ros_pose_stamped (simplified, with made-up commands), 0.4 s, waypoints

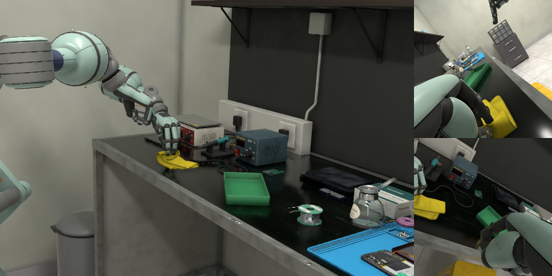R 485 172 157, 0 0 -100, 89 46 0, 0, tips 33 78 94, 29 107 124, 5 40 64, -10 38 59. L 498 441 37, 23 -25 -94, -67 66 -34, 1, tips 15 -39 123, 24 -54 125, 7 -55 124, -10 -43 56. Camera 911 -1066 460, -18 95 -23, 98 20 4
right_pose: {position: {x: 0.4847, y: 0.1716, z: 0.1567}, orientation: {x: -0.519, y: -0.855, z: 0.001, w: 0.000}}
right_gripper: {position: 0.0000}
right_thumb: {thumb_x: 0.0329, thumb_y: 0.0780, thumb_z: 0.0945}
right_index: {index_x: 0.0286, index_y: 0.1068, index_z: 0.1238}
right_middle: {middle_x: 0.0054, middle_y: 0.0401, middle_z: 0.0639}
right_ring: {ring_x: -0.0100, ring_y: 0.0375, ring_z: 0.0587}
left_pose: {position: {x: 0.4975, y: 0.4415, z: 0.0368}, orientation: {x: -0.378, y: 0.909, z: -0.162, w: 0.060}}
left_gripper: {position: 0.0008}
left_thumb: {thumb_x: 0.0154, thumb_y: -0.0387, thumb_z: 0.1232}
left_index: {index_x: 0.0241, index_y: -0.0539, index_z: 0.1249}
left_middle: {middle_x: 0.0065, middle_y: -0.0550, middle_z: 0.1240}
left_ring: {ring_x: -0.0101, ring_y: -0.0432, ring_z: 0.0558}

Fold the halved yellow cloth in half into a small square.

right_pose: {position: {x: 0.4868, y: 0.2553, z: 0.1179}, orientation: {x: -0.405, y: -0.914, z: -0.003, w: -0.001}}
right_thumb: {thumb_x: 0.0329, thumb_y: 0.0779, thumb_z: 0.0944}
right_index: {index_x: 0.0291, index_y: 0.1108, index_z: 0.1212}
right_middle: {middle_x: 0.0053, middle_y: 0.0399, middle_z: 0.0644}
right_ring: {ring_x: -0.0100, ring_y: 0.0377, ring_z: 0.0588}
left_pose: {position: {x: 0.4976, y: 0.4415, z: 0.0370}, orientation: {x: -0.378, y: 0.909, z: -0.162, w: 0.060}}
left_gripper: {position: 0.0000}
left_thumb: {thumb_x: 0.0168, thumb_y: -0.0496, thumb_z: 0.1194}
left_index: {index_x: 0.0225, index_y: -0.0478, index_z: 0.1225}
left_middle: {middle_x: 0.0061, middle_y: -0.0506, middle_z: 0.1219}
left_ring: {ring_x: -0.0101, ring_y: -0.0433, ring_z: 0.0558}
